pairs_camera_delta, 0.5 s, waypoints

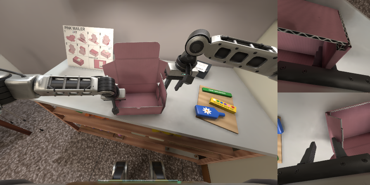R 155 -23 444, -11 61 79, -99 -4 -11, 46. L -121 40 543, -1 30 95, -100 3 -2, 9. Base. Head 0 49. Camera 457, 0 -66 -75

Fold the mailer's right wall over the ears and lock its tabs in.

R: position x=-50 y=+26 z=+28 rotation rx=+0.3 ry=+4.9 rz=-3.3 grip=+35 | L: position x=+0 y=+6 z=+7 rotation rx=+1.0 ry=-0.2 rz=+0.0 grip=-9 | base forward=+0 left=+0 turn_left=+0.0
